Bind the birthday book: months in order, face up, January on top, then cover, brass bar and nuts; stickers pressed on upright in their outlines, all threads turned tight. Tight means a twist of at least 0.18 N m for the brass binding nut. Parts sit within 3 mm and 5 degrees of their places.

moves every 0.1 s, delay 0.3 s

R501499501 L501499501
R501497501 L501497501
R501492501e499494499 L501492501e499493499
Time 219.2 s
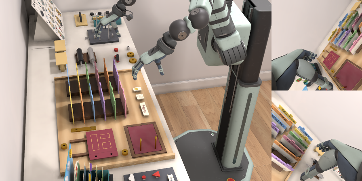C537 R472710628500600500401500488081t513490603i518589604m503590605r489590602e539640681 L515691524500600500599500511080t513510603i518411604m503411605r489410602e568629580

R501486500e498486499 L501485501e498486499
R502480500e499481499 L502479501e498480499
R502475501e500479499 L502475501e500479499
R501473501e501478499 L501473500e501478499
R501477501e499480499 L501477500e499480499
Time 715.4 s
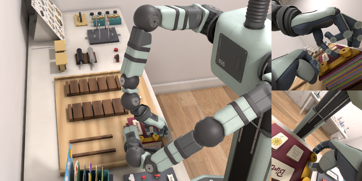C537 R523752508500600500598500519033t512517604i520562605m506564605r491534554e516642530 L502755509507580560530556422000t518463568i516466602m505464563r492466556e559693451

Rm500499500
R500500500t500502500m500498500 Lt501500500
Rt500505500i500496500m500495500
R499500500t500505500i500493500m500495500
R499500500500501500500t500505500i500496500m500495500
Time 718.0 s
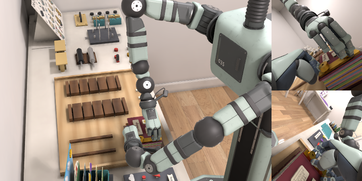C537 R522752507500600499524499403010t509529603i520556605m505548602r491536547e502643562 L502755509508580560530556422000t517463568i516467601m505464563r492466556e559693451

Rt507509498i498492498m500500501r500499501
R506500502501496500500t506497501i499499499m501508502r500498505 L504504500
R506500502501478500500t506489502i500505500m501513503 L503495500
R505499502501458499500t506488502i500505500m501514503r500499505 L504485497
R503498501501450500500t506488501i500505500m501510501r500500505 L506478485i500498501
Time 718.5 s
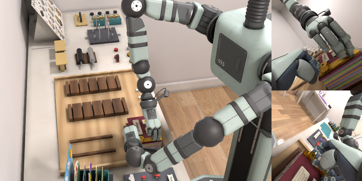C537 R522752507499600499525499403011t507529603i520556606m504548603r491535548e502642562 L502755509508580560530555422000t518463567i516467601m505464563r492466556e559692451

R501498500500449500500t502494500i500502500m500503500 L509479473500498500500i498492504
R501499500500448500500t500499500 L512485471501492500500t499500500i498491505
R501499500501449500500i500499500 L515490476501486499500i498493504
R502499500501449500500 L516494483502483498500
R502498501500453500500 L514497490502482498500
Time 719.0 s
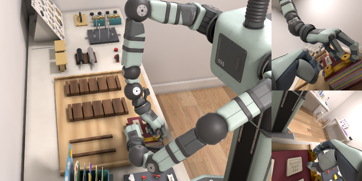C537 R523752508500600499595500467033t513516604i520562606m505562605r491534556e507641546 L506746499503580560537555425000t518463567i515462604m505464563r492466556e559680440

R501490501500471500500 L513499495502482498500i500499500
R497482501 L513499497502482499500
R487484500 L512499498502482499500
R477490498 L512499498502482498500
R472496496 L511499497502482498500i500499501
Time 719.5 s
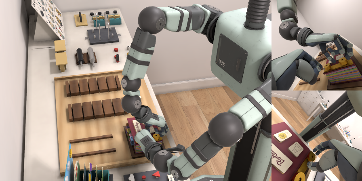C537 R522746508500600500598500521031t513517605i520561606m505561605r491534556e518638529 L513745494484577561561556445000t517463567i515462604m505464563r492466556e565670429

R473501495500500500500 L511500496502482498500e514506487
R482507496 L512500497502482498500
R490511498 L513500498502482498500i499498501
R496513500 L514500500501481498500
R499513501 L514500505501482499500i500499500
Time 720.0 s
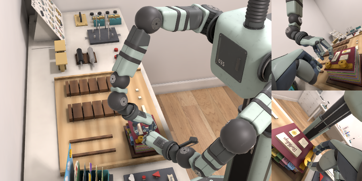C537 R509747505500600500598500521031t513517605i520561606m505561605r491534556e514643531 L518744491467576556578555471000t517463567i515461604m505464563r492466556e572671422

R501509501 L514501517502485499500
L514503529502488499500
L512504537501493500500
L509506539i500499500
L505511534
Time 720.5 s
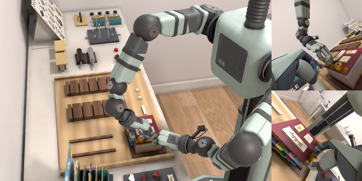C537 R508752505500600500598500521031t513517605i520561606m505561605r491534556e513648531 L524745497455575548584554495000t517463567i515462604m505464563r492466556e575684424

L501514525i500499500
L500514515i500499500
L500513508
L500512503i499500500
L501510501
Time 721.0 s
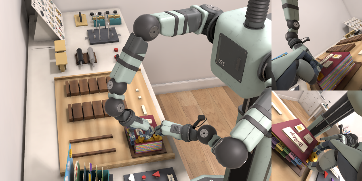C537 R508751505500600500598500521031t513517605i520561606m505561605r491534556e513648531 L526751513454575547584554497000t517463567i515463604m505464563r492466556e572698435

L502506501i500499501
Li500498501
Li500497501
hold
L500502501i499498501
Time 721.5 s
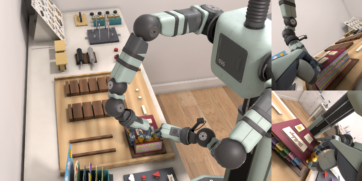C537 R508751505500600500598500521031t513517605i520561606m505561605r491534556e513648531 L526755513453575547584554497000t517463567i515461604m505464563r492466556e572700437

hold
R500499502
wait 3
R501500501t500504500i500496500m500496500
R502500501t500506500i500494500m500495500 Li500499500
R502500501500501500500m500495500
R502499501500504500500t500505500i500494500m500495500
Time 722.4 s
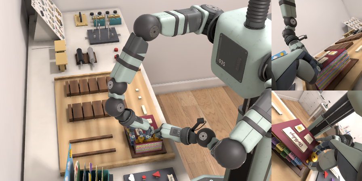C537 R508751506500600500598500521031t513517605i520561606m505561605r491534556e513648531 L526755513453575547584554497000t517463567i514460604m505464563r492466556e572700437

R501500501500521500500t500505500m500499500 Li499496501
R500501501500539500500t501513496i499493498m500494498r500500499e479498538
R500501501499547500500t502524491i498489496m499489495r500500497 Li499499500
R500500501499549500500t503527488i498487495m499486494 Li499496502
R500500499500549500500t506526488m499485493 Li500501500
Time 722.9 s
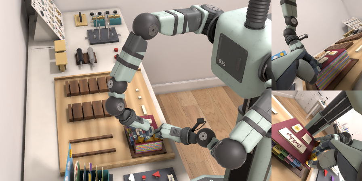C537 R509752505500600500600500500019t513523605i520554606m505557606r491534556e508647539 L526755513453575547584554497000t517463567i514459604m505464563r492466556e572700437

R500500498500546500500t510527488i497487495m499481492r500500498
R500499498499529501500t512525489r500500498 Li500503499
Rt513524490i497489496r500500498
R498499497500502501500t515523492i498491497m501484494r500500498 Li500504499
Rt516520493i498493498m501487495r500500498
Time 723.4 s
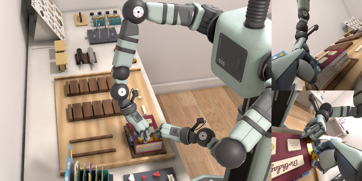C537 R510752506501600500563500422014t505527603i520550604m504557605r491534552e502645559 L526755514453575547584554497000t517463567i514457605m505464563r492466556e572700437

Rt516518494i497494498m501488496r500501498
Rt512513496i498496498m500491497r500500499 Li501504498
Rt504504499i499498499m500497499
Rt499500500i500499500m499500500r500499501 Li501505498
Rt499500500i500501500r500500501 Li501506498
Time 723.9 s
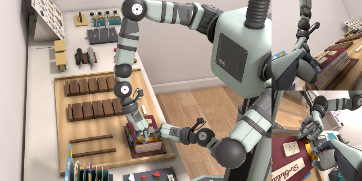C537 R509752506500600500562500421015t506526603i521550605m505557606r491535549e502645559 L526755514453575547584554497000t517463567i514458605m505464563r492466556e572700437

Rt500499500m499500500 Li500505498
Ri500502500m500501500 Li501506498
Rt501497500i500503500m500503500
Rt503492500i500509500m501507499r500500502 Li501507497
Rt505492501i498511500r500499503 Li501508497
Rt506494501i498510500m501503499r500499504
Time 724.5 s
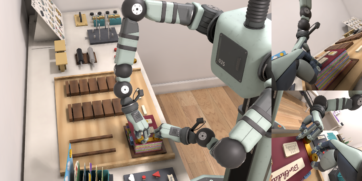C537 R509752506500600500561500421020t505524603i522553605m504560606r491534550e502645559 L526755514453575547584554497000t517463567i514458605m505464563r492466556e572700437

Rt505498501i498504500m500499500r500500503 L503502500499500499500i502510496
Ri499499500r500500502
R502498500t502500500m500498500
R502489500r500500501 Li501509496
R500480501t501498500i500502500m500501500 L502501500
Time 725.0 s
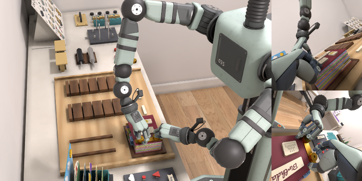C537 R509752505500600500562500421035t511516604i520564605m505564605r491534554e502645559 L526755514453575547584554497000t517463567i515460604m505464563r492466556e572700437

R497476505t500496500i500504500m500503500 L503493499i500507496
R492475511t500497500e503484516 L504484495i499506497
R485475518 L504479484500501500500i498498501
R479476523 L504481474499502500500i498493504
R476477526 L501487470497507498500i499495503
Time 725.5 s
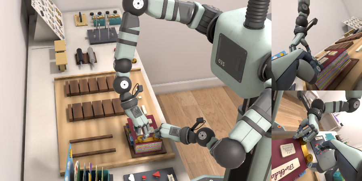C537 R507742507500600500562500421039t512514604i520565605m505565605r491534555e504637563 L526752513454576547584554497000t517463567i516469600m505464563r492466556e572698435

R477478525 L497493472495512496500i499497501
R480481521 L494497476494515495500i500498501
R485486516 L493500481494515495500
R492492510 L492500482494515495500i500498501
L493501483494515495500e495469500
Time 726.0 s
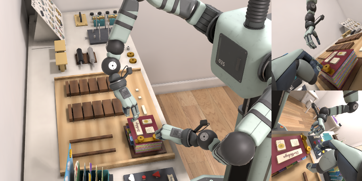C537 R496731519500600500562500421040t512513604i520566605m505566605r491534555e506629575 L526746500463580548585550483000t517463567i515462604m505464563r492466556e572676424

L493501483494515495500e496473502
R502499500 L493500483494515495500e495478505
L492500484494515495500
L493502484494514495500
L493500485494514495500
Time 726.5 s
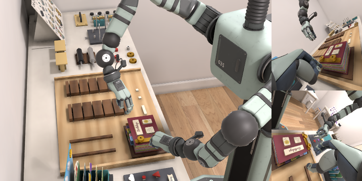C537 R492728522500600500562500421040t512513604i520566605m505566605r491534555e507628576 L522747489486588545579537451000t517463567i515460605m505464563r492466556e569659424

L494500486494513496500
L496500491497508498500
L500500497499502499500
L502499501
hold
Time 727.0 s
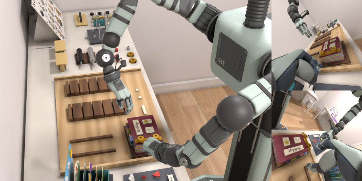C537 R492728522500600500562500421040t512513604i520566605m505566605r491534555e507628576 L519748481503593538569526432000t517463567i515460605m505464563r492466556e566654428

hold
hold
R501499499
hold
hold
hold
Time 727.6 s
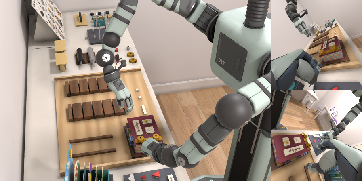C537 R492728522500600500562500421040t512513604i520566605m505566605r491534555e507628576 L519748481504593537568525432000t517463567i515460605m505464563r492466556e566653428

hold
hold
hold
hold
hold
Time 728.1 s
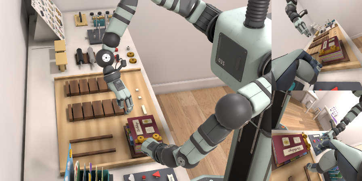C537 R493728522500600500562500421040t512513604i520566605m505566605r491534555e507628576 L519748481504593537568525432000t517463567i515460605m505464563r492466556e566653428

hold
hold
hold
hold
hold
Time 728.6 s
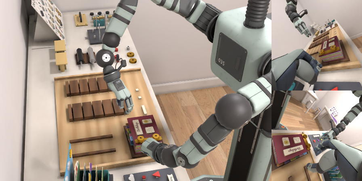C537 R492728522500600500562500421040t512513604i520566605m505566605r491534555e507628576 L519748481504593538568525432000t517463567i515460605m505464563r492466556e566653428

done
